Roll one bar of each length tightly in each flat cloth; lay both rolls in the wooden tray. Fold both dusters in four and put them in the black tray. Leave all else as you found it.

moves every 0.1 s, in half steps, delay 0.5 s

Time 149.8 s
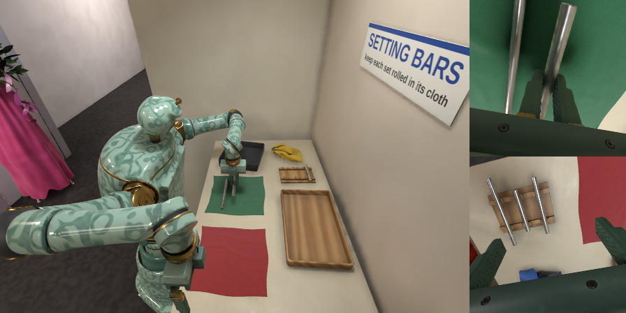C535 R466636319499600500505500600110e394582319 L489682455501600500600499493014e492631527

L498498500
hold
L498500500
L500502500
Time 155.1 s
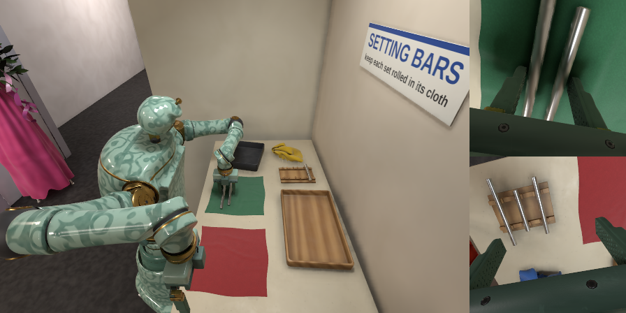C535 R466636319499600500505500600110e394583319 L481692454499600500600501492052e492639525

hold
L500498502500500500497
hold
L498500500500500500497
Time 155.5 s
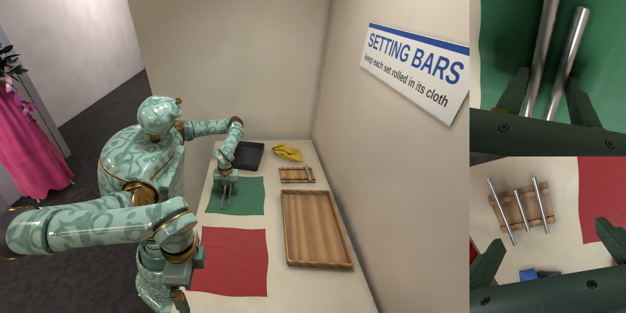C535 R466636319499600500505500600110e394583319 L481692454499600500600501492045e492639525

hold
L498500500500500500497
hold
L500500500500500500497
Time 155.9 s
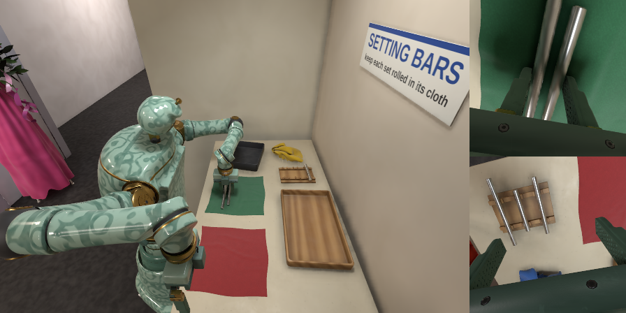C535 R466636319499600500505500600110e394583319 L481692454499600500600501492039e492639525

hold
L500498500500500500497
hold
hold
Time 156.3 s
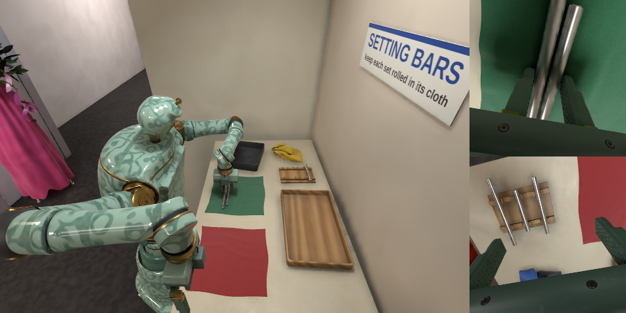C535 R466636319499600500505500600110e394583319 L481692454499600500600501492033e492639525

hold
hold
hold
hold
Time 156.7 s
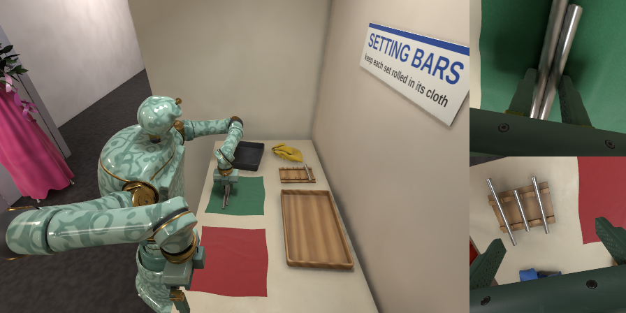C535 R466636319499600500505500600110e394583319 L481692454499600500600501492028e492639525

L500500502500500500505
hold
L498500500
L498500500
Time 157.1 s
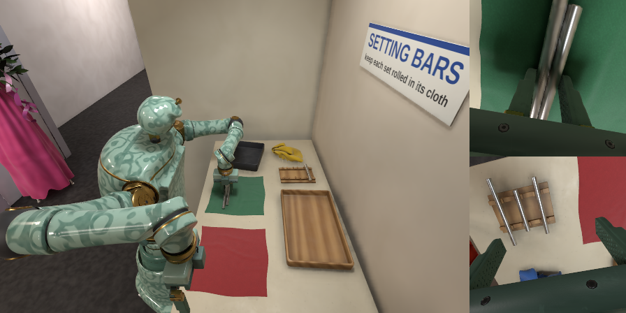C535 R466636319499600500505500600110e394583319 L481692454499600500600501492028e492639525

hold
hold
hold
hold
L500484500
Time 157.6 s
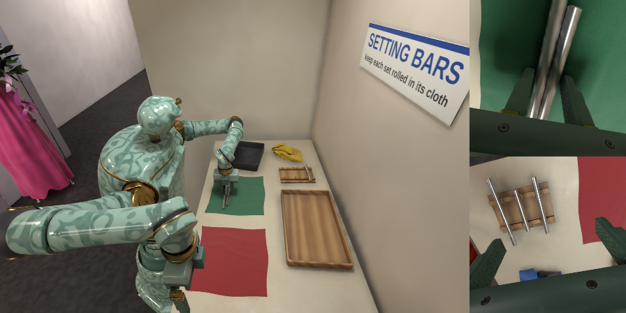C535 R466636319499600500505500600110e394583319 L481692454499600500600501492033e492639525

L502470500
L512456503
L526450506
L549442514
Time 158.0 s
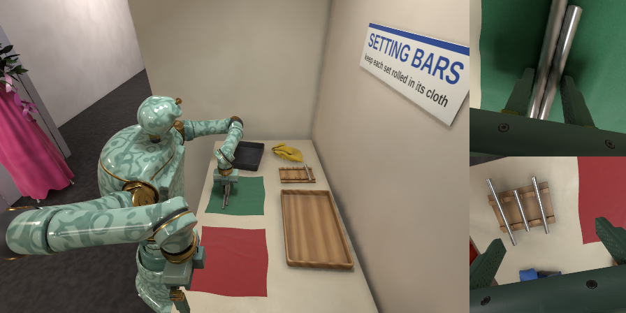C535 R466636319499600500505500600110e394583319 L481692454499600500600501492033e492639525

L569442520500500498500
L584458523501500494500
L594484526499498490500
L602498527499498488500
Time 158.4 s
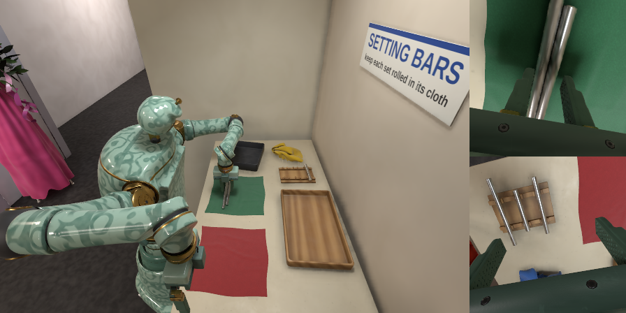C535 R466636319499600500505500600110e394582319 L483685454499600500600501492033e492634526

L604502529499498488500
L602504527499500486500
L602504527499500486500
L604504529499498486500
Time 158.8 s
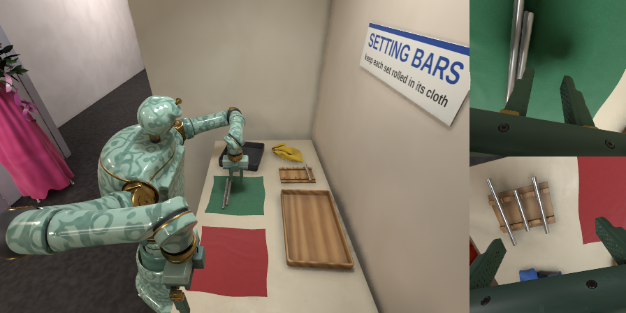C535 R466635319499600500505500600110e394582319 L495676458501600500600499492033e491627530

L604504529499498486500
L604504527499500486500
L604504527499500486503
L602504527499498486500
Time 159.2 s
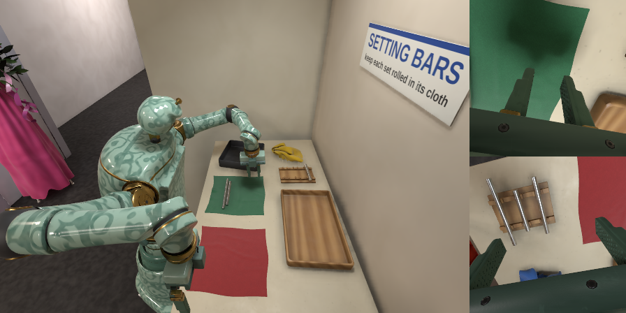C535 R466636319499600500505500600110e394583319 L519676464510600499599490492033e489626533

L602504527499498486500
L602504527501500486500
L602504527501500486500
L604506527499498486500
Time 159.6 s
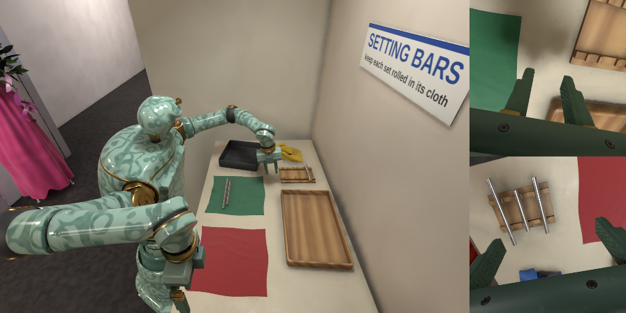C535 R466635319500600500505500600110e394583319 L538676470517599499598483493033e490626531

L598512524499498486500
L573528516499500490500
L548542506501500494497
L530550501
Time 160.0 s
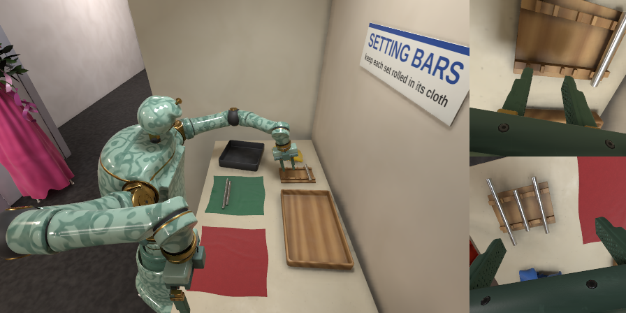C535 R466635319499600500505500600110e394583319 L560677476525597498597475494036e493627525

L520552498
L510534499
L504512498
hold
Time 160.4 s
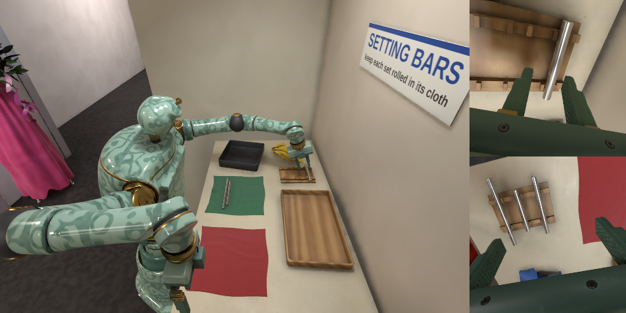C535 R466636319499600500505500600110e394582319 L579680481532595498595468495036e496630513

hold
L500502498500500498494
hold
L500502500500500500494
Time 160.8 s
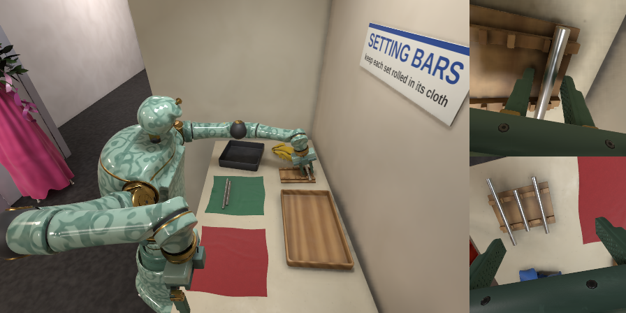C535 R466636319499600500505500600110e394583319 L584689481533594498594467494033e497635505

hold
L500500500500500500496
hold
hold
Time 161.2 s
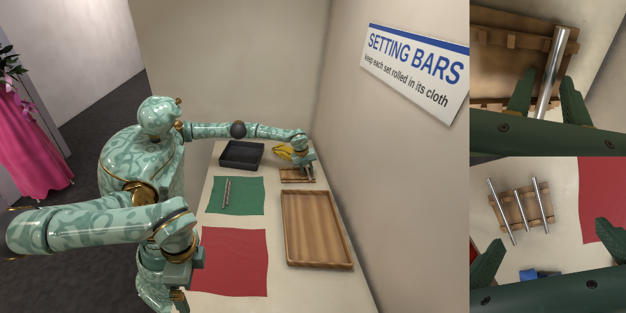C535 R466636319499600500505500600110e394583319 L584689481534594499594466494027e497635505

L498498500498500500494
hold
L498500500500500500495
hold
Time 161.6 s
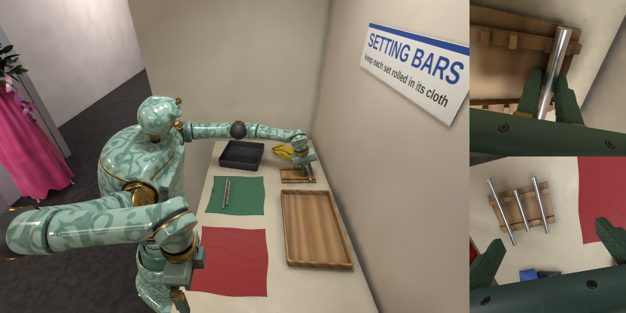C535 R466636319499600500505500600110e394583319 L585689481534594499594466494017e497636505

hold
hold
L486460501
L468424499
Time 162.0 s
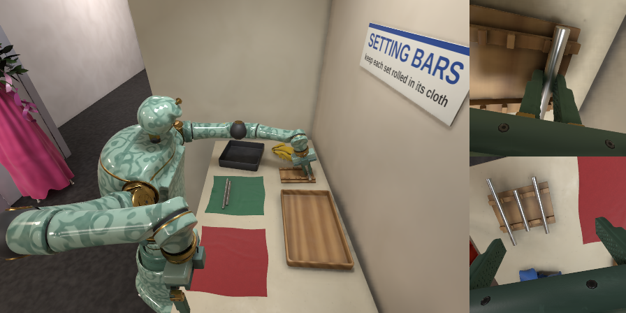C535 R466636319499600500505500600110e394583319 L584689481534594498594466495014e497636505

L444422495500500504500
L423446485499500508500
L410472478501502510500
L402488474501502512500
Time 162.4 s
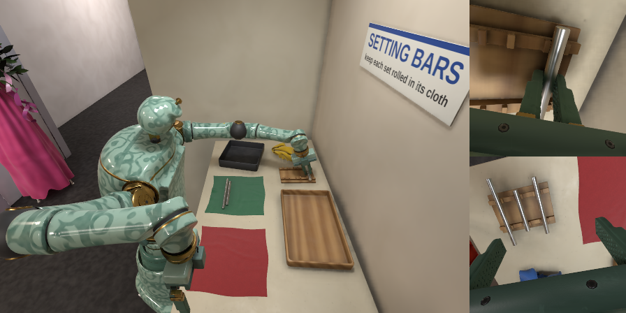C535 R466636319499600500505500600110e394583319 L584689481533594498594467494014e497636505

L398494471501500514500
L396494471501500514500
L398496471501502514500
L400496471501502514500
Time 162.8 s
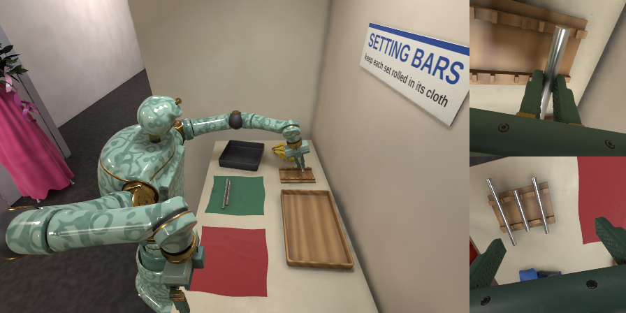C535 R466636319499600500505500600110e394583319 L571675479531595498595469495014e495628518

L400494471501500514500
L398494469501500514500
L396494469501502514500
L398494471501502514500
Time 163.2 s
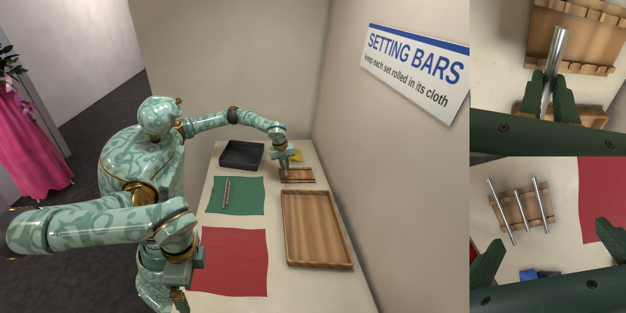C535 R466636319499600500505500600110e394583319 L550675473523597499597477494014e492626528

L396496471501500512500
L398496471501500512500
L398496471501502514500
L398498471501502514500e507502483
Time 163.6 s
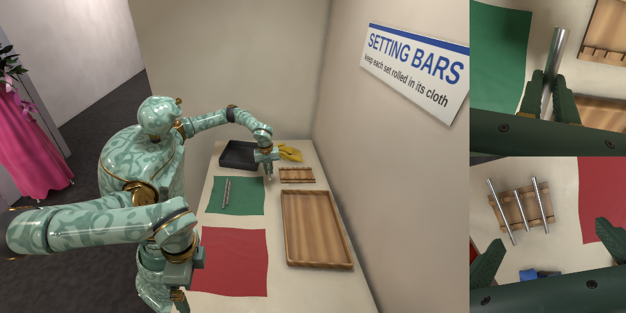C535 R466636319499600500505500600110e394583319 L530675466514599499599486493014e490625531

L400510475501500510500
L405524480
L415538485
L429544488
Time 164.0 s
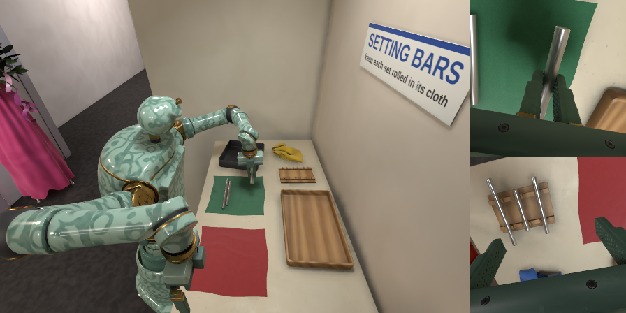C535 R466636319499600500505500600110e394582319 L509674460506600500600494492014e490625531

L456544492
L482540496
L496524500
hold
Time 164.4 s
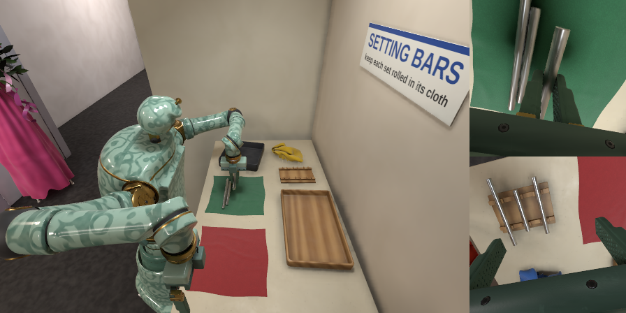C535 R466636319499600500505500600110e394582319 L488678455500600500600500492014e492628527

hold
hold
hold
L500500500
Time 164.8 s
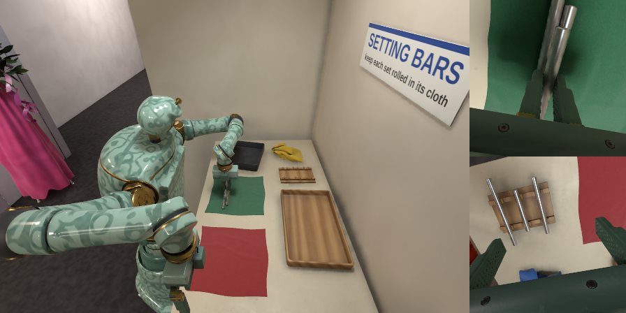C535 R466636319499600500505500600110e394582319 L481687454500600500600500492014e493635525

hold
L498502500
L498504500
hold
L500502500
L500504500
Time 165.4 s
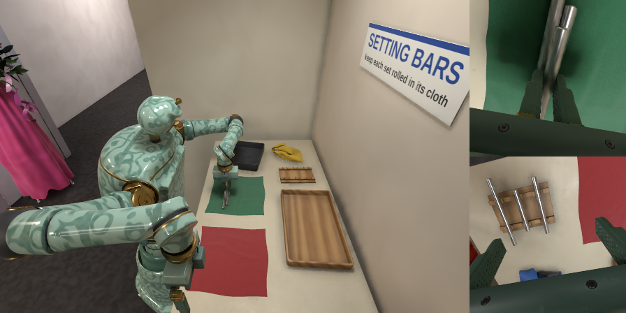C535 R466636319499600500505500600110e394582319 L481688454500600500600500492014e493636525

hold
L498504502
hold
L500504500
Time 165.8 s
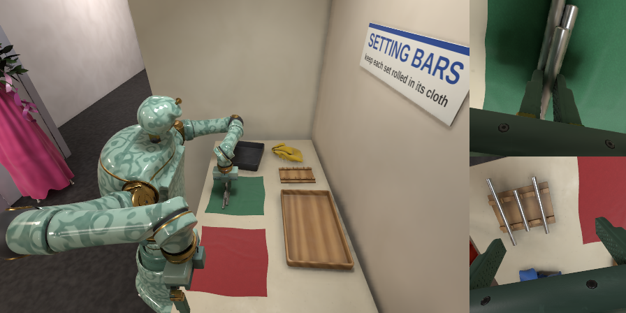C535 R466636319499600500505500600110e394582319 L481689454500600500600500492014e493637525

L500504500
L498504500
L498498500
hold
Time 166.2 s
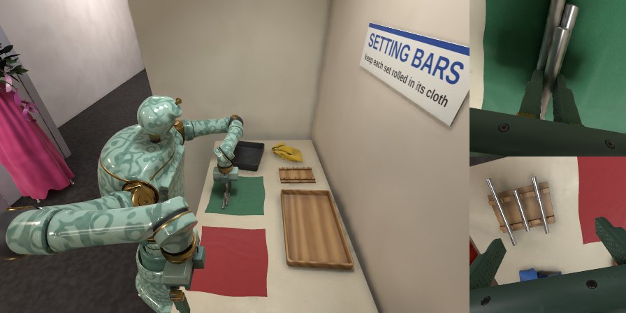C535 R466636319499600500505500600110e394582319 L481690454500600500600500492014e493637525

hold
hold
hold
hold
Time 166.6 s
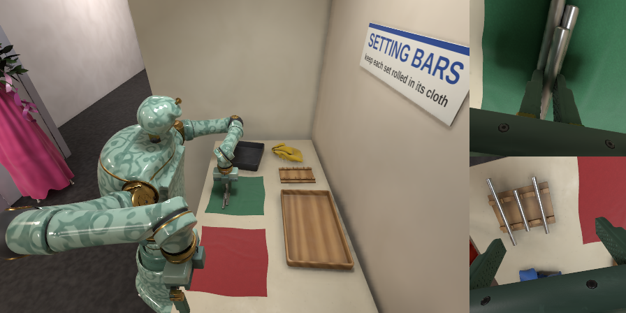C535 R466635319499600500505500600110e394582319 L481690454500600500600500492014e493637525

hold
hold
L500498500500500500507
hold
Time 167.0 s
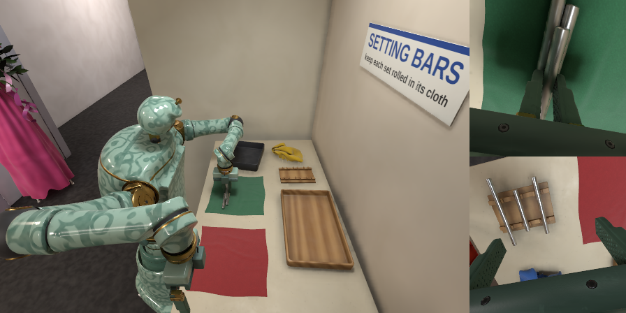C535 R466636319499600500505500600110e394582319 L481690454500600500600500492014e493638525

L500498500500500500510
L498498500500500500504
hold
hold
hold
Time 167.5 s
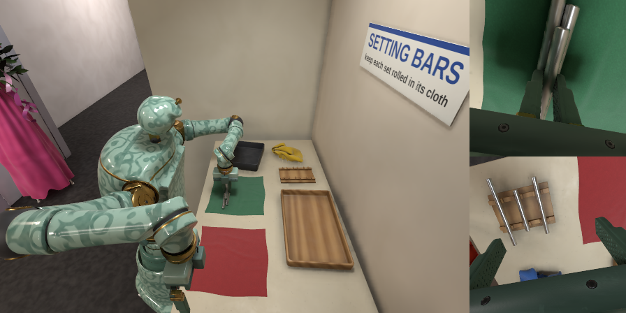C535 R466636319499600500505500600110e394582319 L481690454500600500600500492014e493638525

hold
hold
L500490502
L500478500
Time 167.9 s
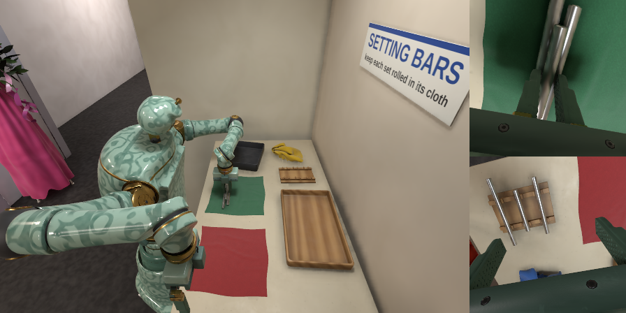C535 R466636319499600500505500600110e394582319 L481690454500600500600500492018e493637525

L506468499
L514460497500500500508
L530446497
L543438496
L530456497
L510484499
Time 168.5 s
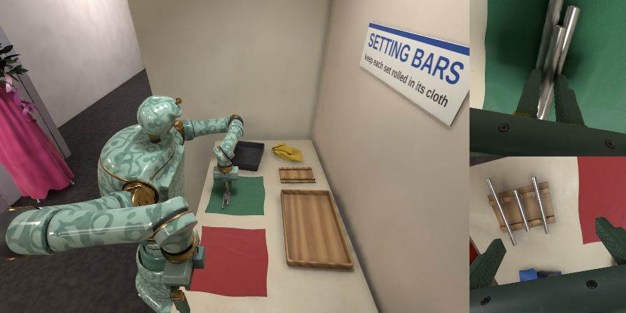C535 R466636319499600500505500600110e394582319 L481688454500600500600500492018e493636525

hold
hold
hold
hold
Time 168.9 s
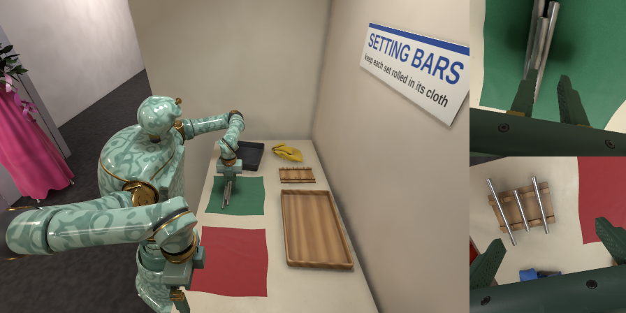C535 R466636319499600500505500600110e394582319 L488676453500600500600500492026e493628525

B497502500
B489508500
B479516501
L494496503 B470524501
B463529501
B460530501
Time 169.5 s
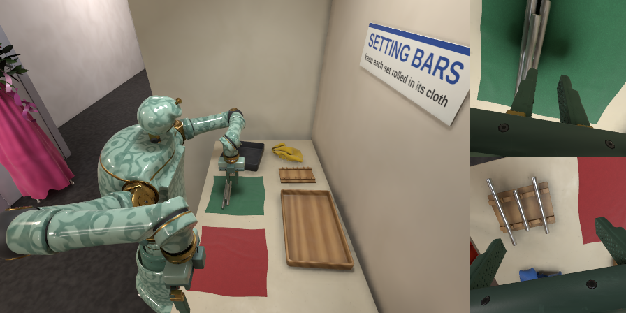C535 R466636319499600500505500600110e394582319 L488675453500600500600500492026e493628525

B462528501
B469524501
B478517501
hold
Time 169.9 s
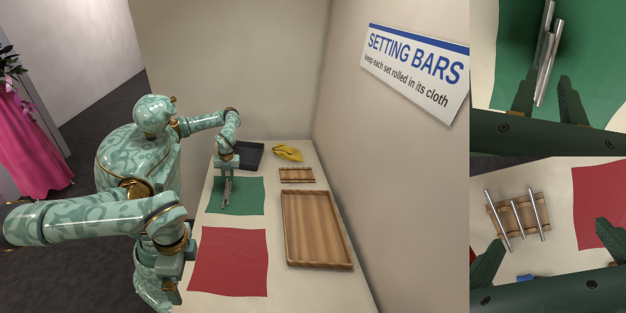C535 R459636326499600500505500600110e387582325 L481675459499600501600501492026e485628531

hold
hold
hold
hold
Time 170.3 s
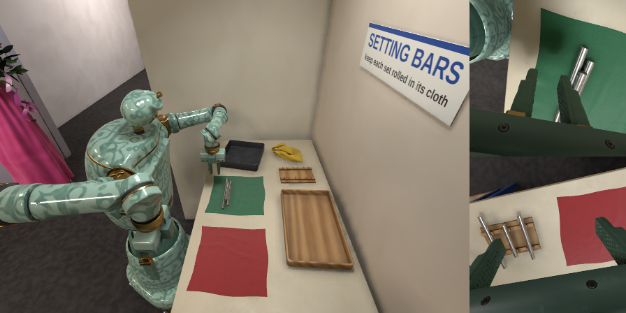C535 R444635339500600500504500600110e373582337 L466675472500600500600500493026e470628544

hold
hold
hold
hold
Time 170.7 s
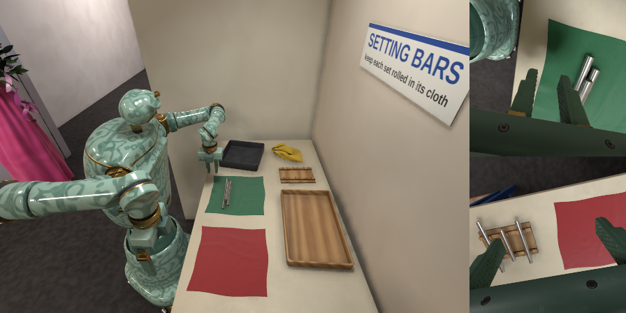C535 R443636340499600500504500600110e370583340 L464675474500600500600501493026e468628546

hold
R500502500
R498508500504500498500
R498518498508498499500
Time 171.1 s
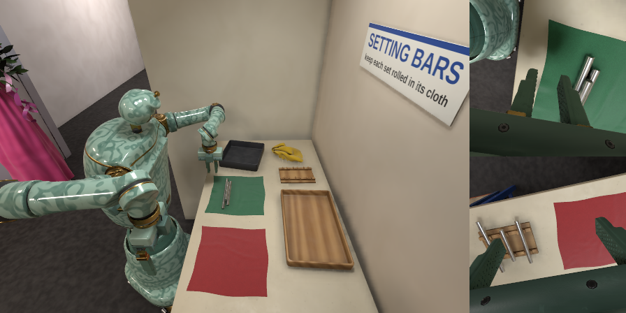C535 R442636341499600500504500600110e370582340 L464675474500600500600500493026e468628546

R498528498510498499500e498536474
R502540500514496497500e499552464
R505550507518494496500e502564460
R511558515520490496500e512576457
R518566526522486496500e520586456
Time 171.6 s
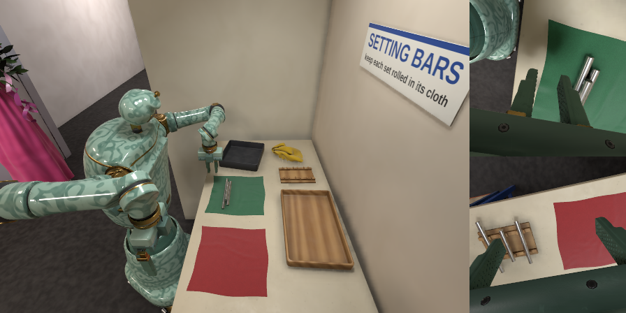C535 R442636341500600501504499600110e370583339 L464675474500600500600500493026e468628546

R527572539524482496500e534596457
R533574555524476496500e546600462
R542570572522470496500e563602468
R548564591520466496500e580596477
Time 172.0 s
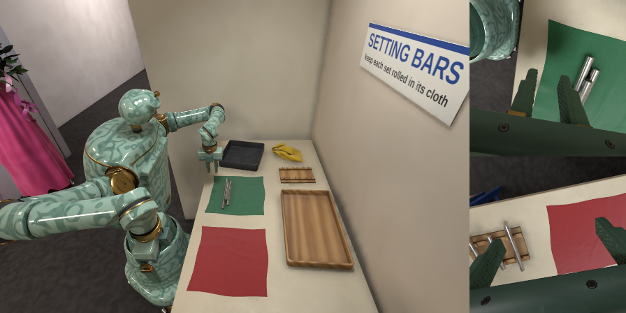C535 R443646341502599513500487599110e370598330 L464675474500600500600500493026e468628546

R551556605518460496500
R550548617515456493500e608584502
R549534627509452491500e617564515
R542522636503448488500e626546527
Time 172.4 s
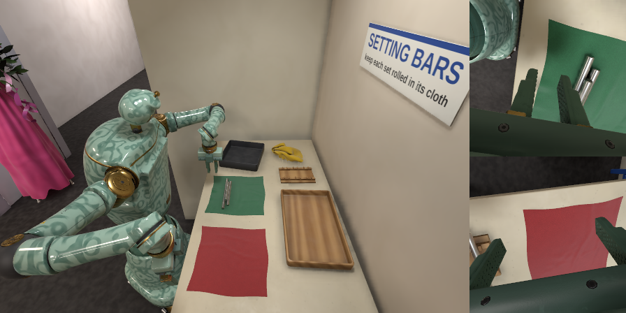C535 R449661351500595531485470594110e380618322 L464675474500600500600500493026e468628546

R532512635499446488500e627528540
R524506633495446486500e626512552
R515502624489448483500e617496559
R506500613486450483500e608482566
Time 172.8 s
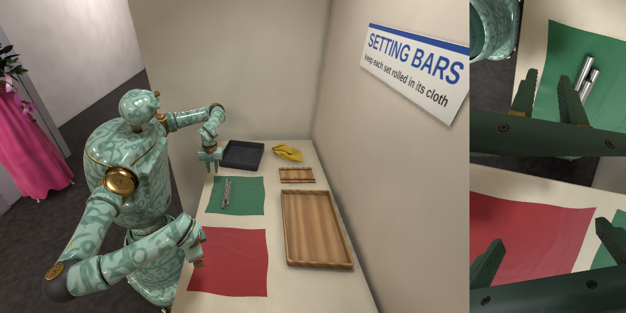C535 R460672374492591541456460581110e403636322 L464675474500600500600500493026e468627546

R499498600484452482500e598472571
R496498586482456482500e584466570
R494498572482460482500e570460569
R491498559482464482500e556460565
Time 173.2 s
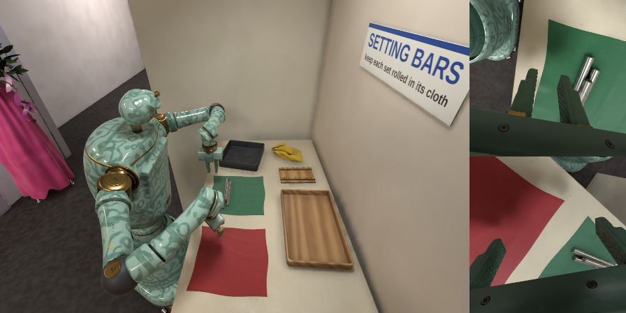C535 R466675399486592536428465561110e423640329 L464675474500600500600500493026e468628546

R492498547483470484500e543464558
R493500535485476487500e532468547
R494500524489482489500e521474534
R497500516493488493500e514478525
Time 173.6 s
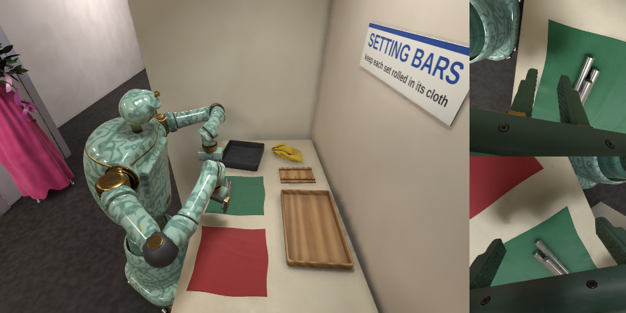C535 R466675420488597519408482534110e444634344 L464675474500600500600500493026e468628546

R497498510496494496500e509492517
R498500504498498498500e503498506
hold
hold
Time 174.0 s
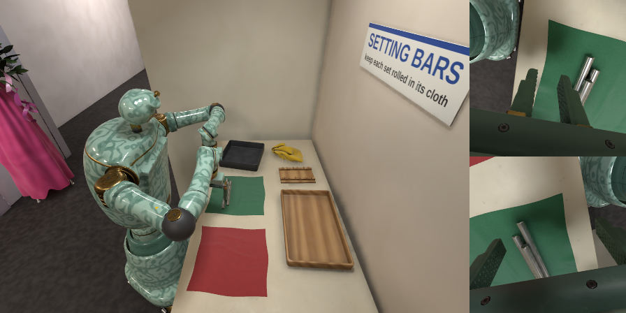C535 R465675431496600504401496514110e454626357 L464675474500600500600500493026e468627546

hold
hold
hold
R498498500
